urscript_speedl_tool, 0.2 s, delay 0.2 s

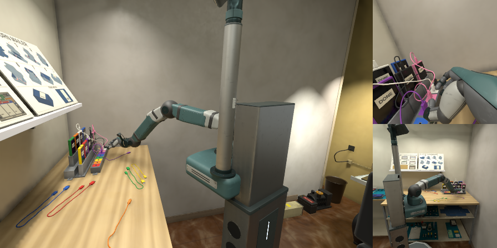R -528 417 1189, -89 45 -12, -19 -12 97, 16, tips 17 26 107, 17 69 107, 7 44 74. Base. Camera 501, 1 20 98, 100 -3 0

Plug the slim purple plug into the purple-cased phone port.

speedl(in_tool([-0.079, 0.043, -0.074, 0.14, -0.92, -0.46]), a=5)
rq_move(227)
set_thumb([0.000, -0.004, -0.003])
set_index([0.002, 0.003, 0.003])
set_middle([0.004, 0.000, 0.003])
set_base([0.000, 0.000, 0.00])
